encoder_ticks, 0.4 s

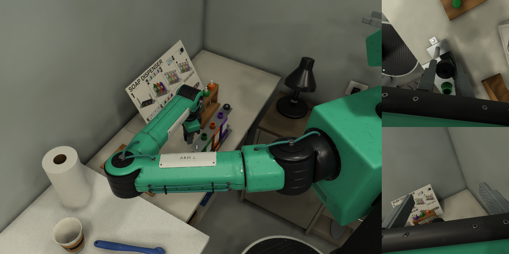R joints 58 110 -55 134 -25 0 -42, 499 -387 531, 89 46 -7, 43 -87 -22, 110. L joints 72 67 -83 118 -102 84 139, 487 340 193, 2 1 -100, 100 -4 2, 29. Torso joints 795. Base. Camera -261 656 1136, 62 -27 -74, -39 -92 1
2709,3298,1423,3573,1766,2050,1569,110,2862,2815,1102,3393,885,3005,3629,29,795,0,0,2048

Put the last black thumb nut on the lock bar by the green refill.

2710,3298,1422,3574,1766,2050,1569,110,2841,2792,1101,3434,865,3007,3784,0,795,0,0,2048
